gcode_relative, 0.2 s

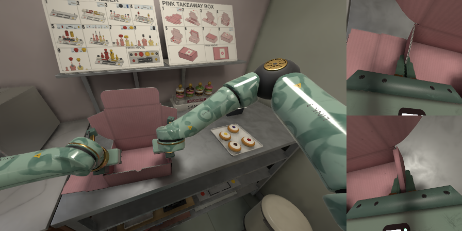R 522 -103 27, 50 -6 -86, -12 -99 -1, 9. L 534 118 29, 53 -6 -85, -11 -99 0, 3. Base. Head -18 35. Camera 197 -26 443, 78 -25 -57, -31 -95 0

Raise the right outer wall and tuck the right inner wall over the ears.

T1 G91 G1 X8.7 Y-12.2 Z0.2 A0.0 B0.0 C4.0 S0.0
T2 G91 G1 X-7.9 Y-11.9 Z-0.1 A0.1 B-0.2 C4.6 S3.1
